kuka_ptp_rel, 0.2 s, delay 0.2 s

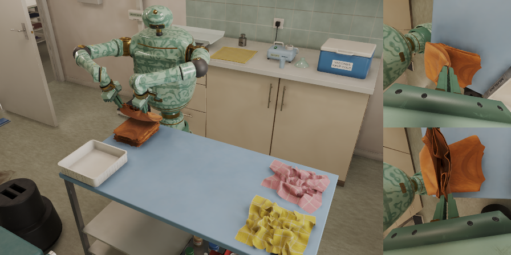R joints 107 21 -99 83 -89 102 -62, 469 -47 185, -34 21 -92, 94 2 -35, 6. L joints 111 26 -104 83 -89 106 104, 477 105 186, -37 -16 -92, 93 -11 -35, 3. Torso joints 298. Base. Camera 1757 927 1001, -78 -34 -52, -39 92 -2

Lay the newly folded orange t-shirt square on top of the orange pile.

R: PTP_REL {A1 -1.60, A2 -1.90, A3 -1.17, A4 -4.77, A5 0.32, A6 1.14, A7 -3.50}
R: GRIP(4.0)
L: PTP_REL {A1 -1.86, A2 -2.34, A3 -1.07, A4 -5.26, A5 0.31, A6 1.11, A7 -3.61}
L: GRIP(0.0)
